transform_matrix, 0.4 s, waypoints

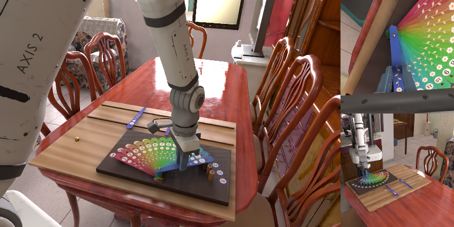R 491 -66 72, 0 0 -100, 64 76 0, 19. Base. Camera 76 -258 513, 75 43 -51, 51 -86 3
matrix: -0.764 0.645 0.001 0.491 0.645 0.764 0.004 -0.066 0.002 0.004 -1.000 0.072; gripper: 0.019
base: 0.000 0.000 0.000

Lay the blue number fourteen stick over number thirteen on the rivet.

matrix: -0.764 0.645 0.001 0.491 0.645 0.764 0.004 -0.066 0.001 0.004 -1.000 0.071; gripper: 0.034
